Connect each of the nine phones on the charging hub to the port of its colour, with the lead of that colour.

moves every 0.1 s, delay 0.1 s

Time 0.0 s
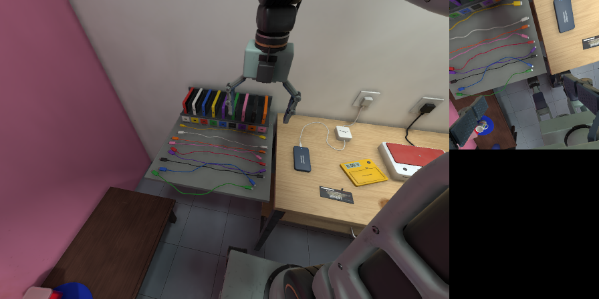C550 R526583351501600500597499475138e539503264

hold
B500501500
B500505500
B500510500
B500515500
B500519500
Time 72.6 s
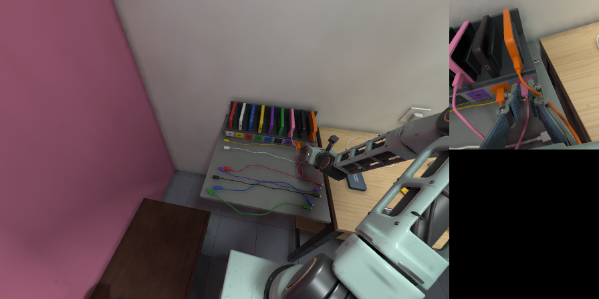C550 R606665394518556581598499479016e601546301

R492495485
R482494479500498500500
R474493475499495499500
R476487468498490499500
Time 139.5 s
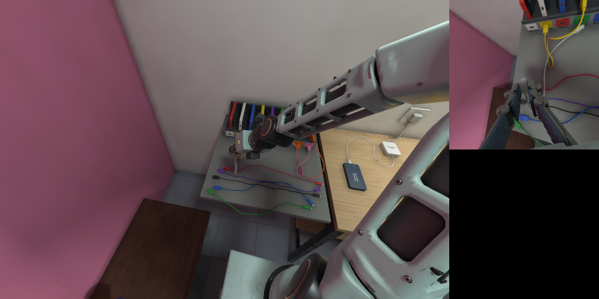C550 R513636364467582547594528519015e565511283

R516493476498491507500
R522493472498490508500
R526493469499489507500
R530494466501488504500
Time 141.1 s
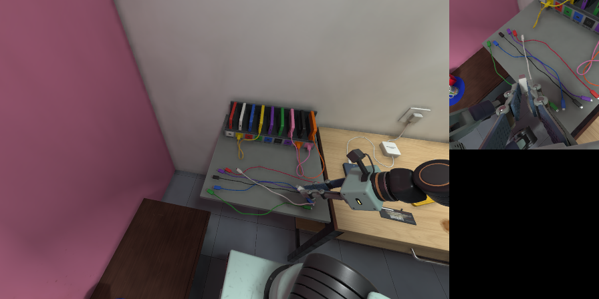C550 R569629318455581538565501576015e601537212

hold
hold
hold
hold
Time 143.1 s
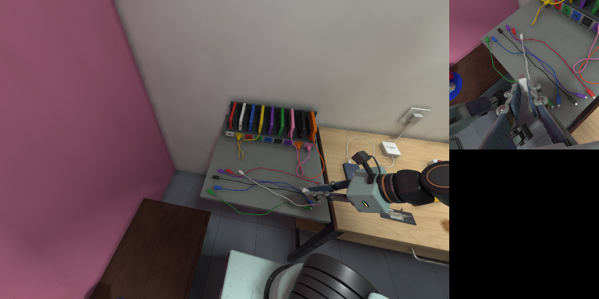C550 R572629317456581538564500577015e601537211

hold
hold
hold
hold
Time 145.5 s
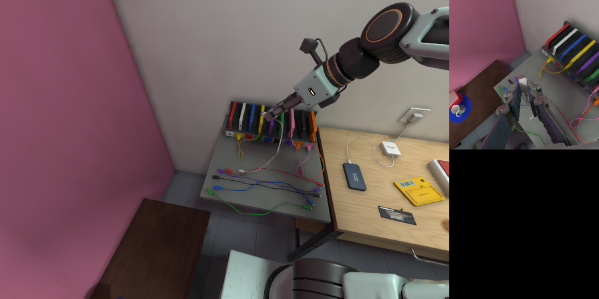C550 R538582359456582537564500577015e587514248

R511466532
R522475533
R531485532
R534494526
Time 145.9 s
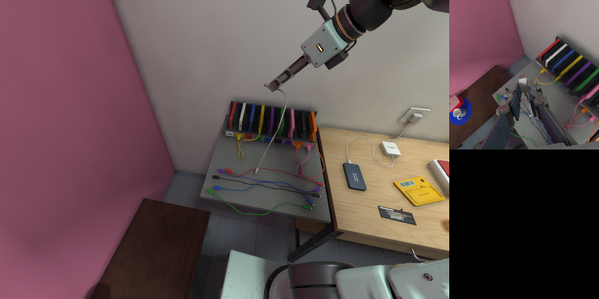C550 R542567373456582537564500577015e585513260

R532500521
R527502516
R523502513
R517501510
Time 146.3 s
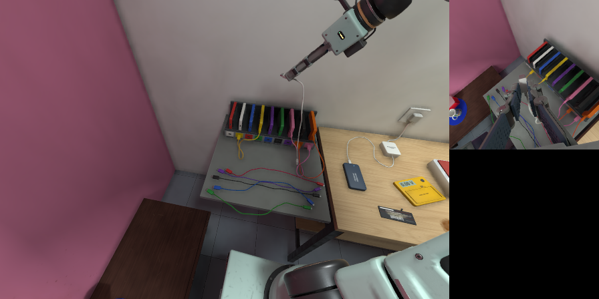C550 R557566383455581537564500577015e591519271

R512502507
R506501503
R502500501
hold
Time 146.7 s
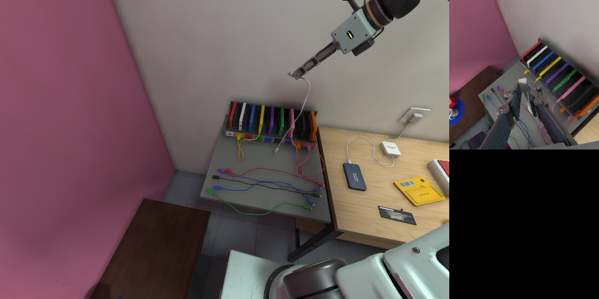C550 R562567385456581537564500577015e593521272

hold
hold
hold
hold
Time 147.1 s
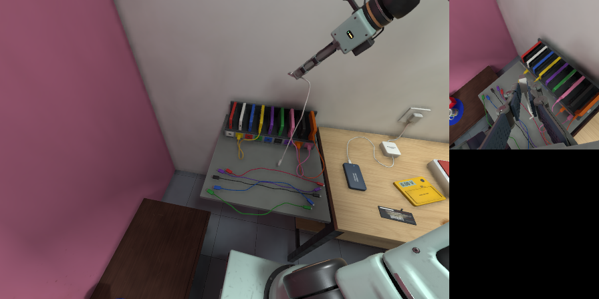C550 R562567386456581538564500576015e592521272

hold
hold
hold
hold
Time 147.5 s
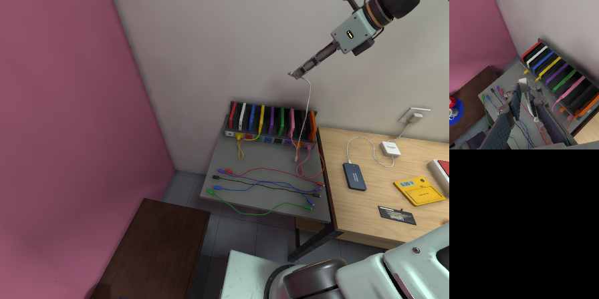C550 R562567386456581538564500577015e592521272

hold
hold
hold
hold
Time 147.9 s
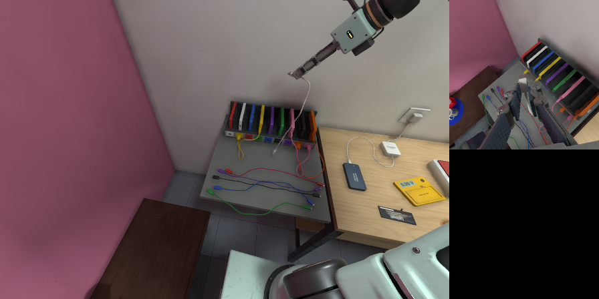C550 R562567386456581538564500577015e592521272

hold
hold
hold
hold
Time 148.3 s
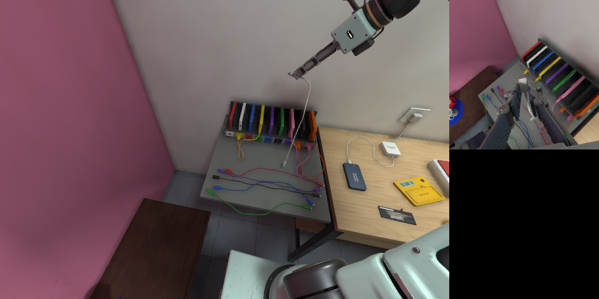C550 R562567386456581538564500577015e592521272

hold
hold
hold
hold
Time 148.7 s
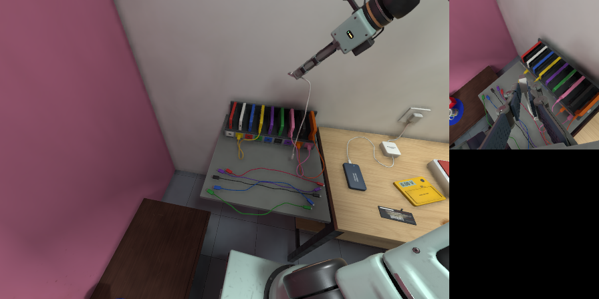C550 R562567386456581538564500577015e592521272

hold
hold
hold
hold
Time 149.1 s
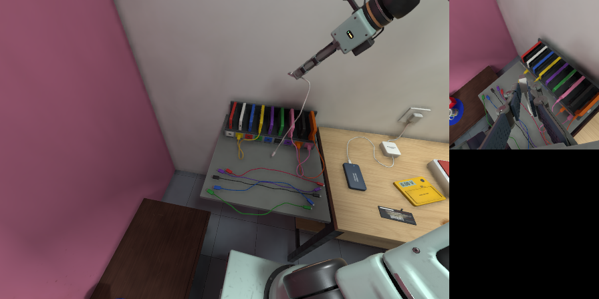C550 R562567386456581538564500577015e592521272

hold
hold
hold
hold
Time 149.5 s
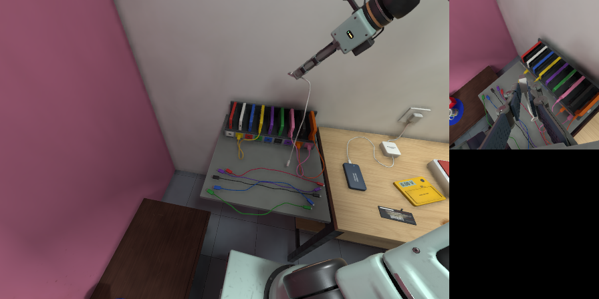C550 R562567386456581538564500577015e592521272

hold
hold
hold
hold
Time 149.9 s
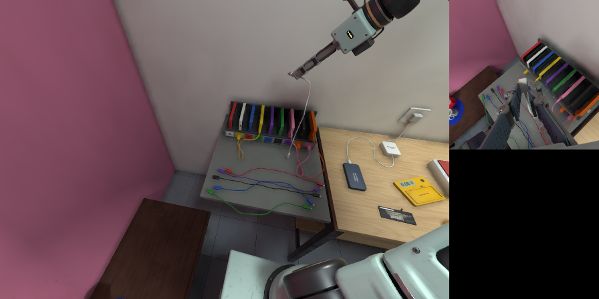C550 R562567386456581538564500577015e592521272

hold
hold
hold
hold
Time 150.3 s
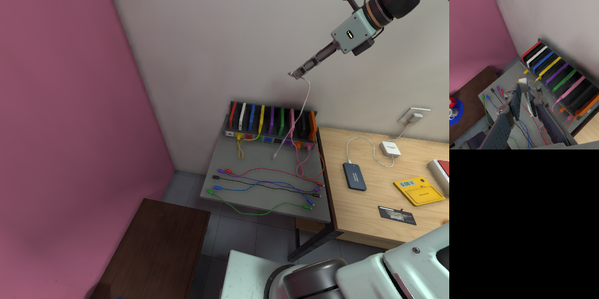C550 R562567386456581538564500577015e592521272

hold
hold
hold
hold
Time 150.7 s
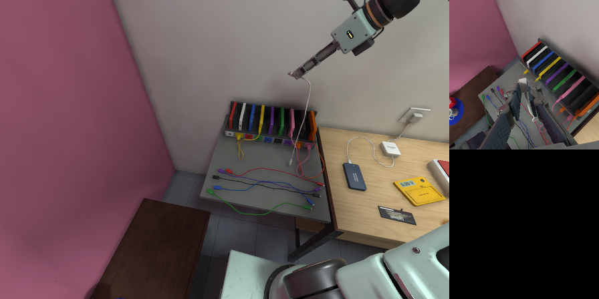C550 R562567386456581538564500576015e592521272

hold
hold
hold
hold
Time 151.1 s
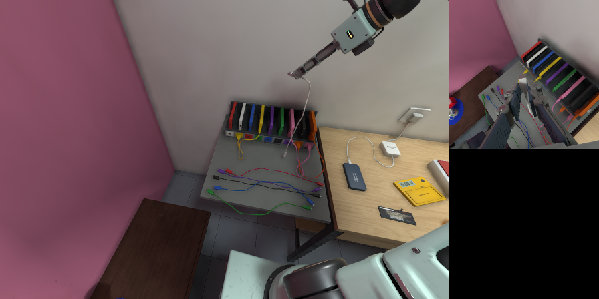C550 R562567386456581538564500577015e592521272

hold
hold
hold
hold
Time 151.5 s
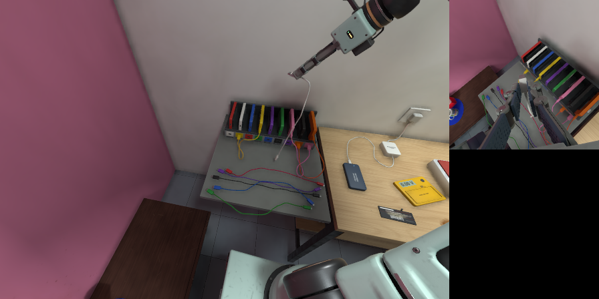C550 R562567386456581538564500577015e592521272

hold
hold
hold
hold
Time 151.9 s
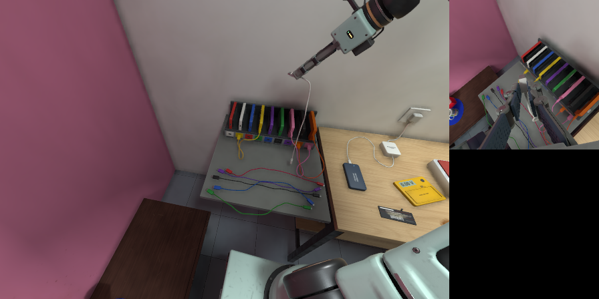C550 R562567386456581538564500577015e592521272

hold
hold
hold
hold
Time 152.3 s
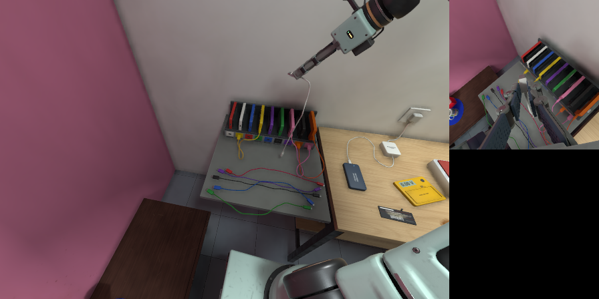C550 R562567386456581538564500577015e592521272

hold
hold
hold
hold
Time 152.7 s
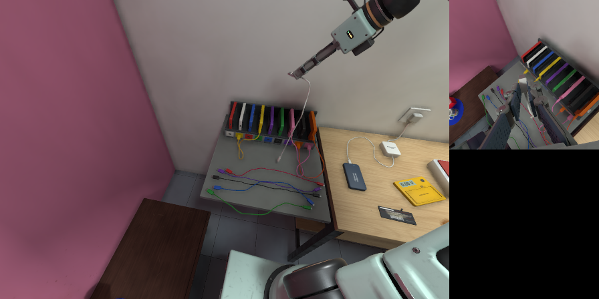C550 R562567386456581538564500577015e592521272

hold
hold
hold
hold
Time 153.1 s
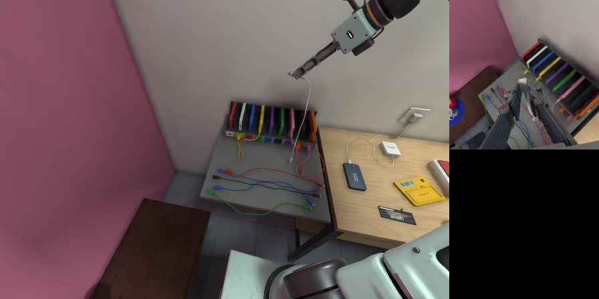C550 R562567386456581538564500577015e592521272

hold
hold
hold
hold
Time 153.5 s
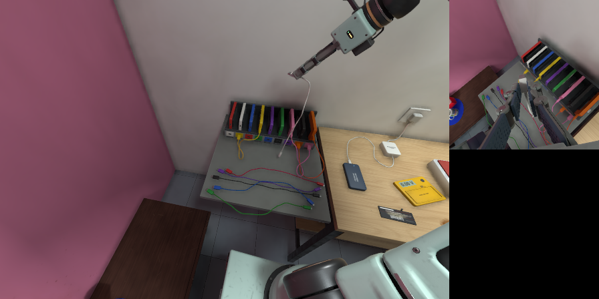C550 R562567386456581538564500577015e592521272

R494505501
R486512503
R477519505
R470524506
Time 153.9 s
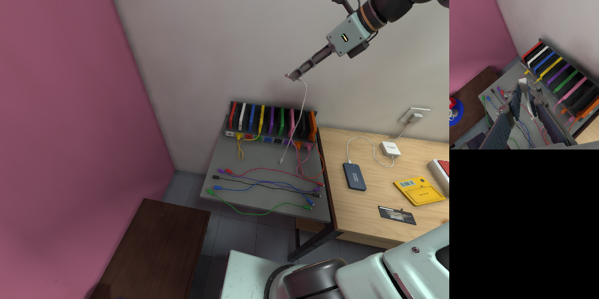C550 R559569386456581537564500577015e592520273

R464527507
R459528508500502500500
R455527508500508500500
R455525506500513500500
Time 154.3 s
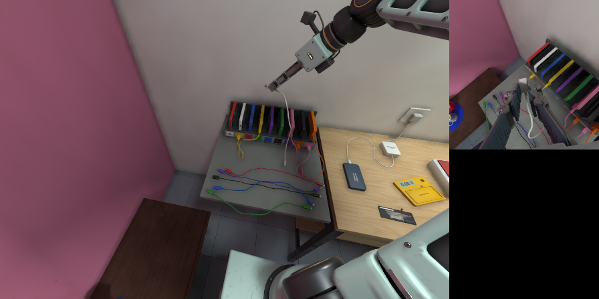C550 R543581389456581538565500576015e589520277

R455524505501515500500
R454525506501516499500
R455525506500517499500
R456526506500517500500
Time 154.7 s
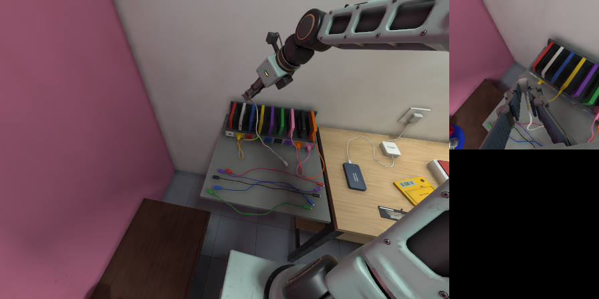C550 R523592392465581546579500561015e573512279

R461529507500516500500e460496516
R468534508500516500500e467501521
R478541508501517500500e469505523
R487547507501517500500e467508525
